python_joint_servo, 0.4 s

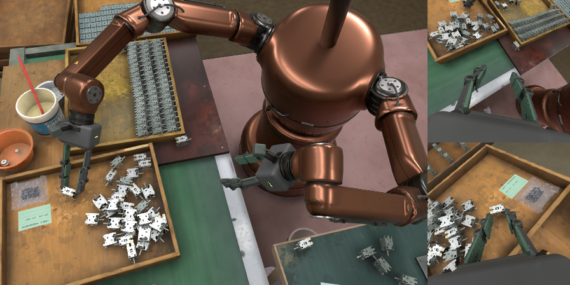R joints -48 140 57 56 -41 42 -22, 922 -410 43, 66 17 -73, 25 -97 0, 35. L joints 112 54 -51 78 -64 83 -33, 693 -27 150, 2 -64 -77, -100 -3 0, 66. Torso joints 64. Camera 1088 108 944, -47 -24 -85, -52 85 4
right.servo_j([-0.829, 2.452, 0.994, 0.972, -0.708, 0.741, -0.390])
right.gripper.move(0.035)
left.servo_j([1.954, 0.940, -0.887, 1.367, -1.122, 1.451, -0.570])
left.gripper.move(0.066)
torso.move(0.064)

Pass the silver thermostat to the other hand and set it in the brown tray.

right.servo_j([-0.846, 2.450, 0.992, 0.986, -0.703, 0.716, -0.394])
right.gripper.move(0.000)
